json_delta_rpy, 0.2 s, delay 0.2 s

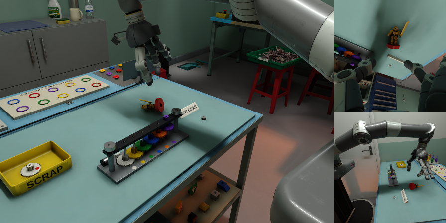R 733 -28 164, -25 -18 -95, 60 -80 -1, 72, tips 0 -48 176, 30 125 157, 0 46 178, -30 125 157. Base. Camera 34 471 493, 68 -55 -49, -62 -79 3

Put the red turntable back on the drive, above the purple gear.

{"arm": {"position": {"x": 4.1, "y": -0.6, "z": 0.8}, "rotation": {"roll": 0.0, "pitch": -0.1, "yaw": -1.8}}}
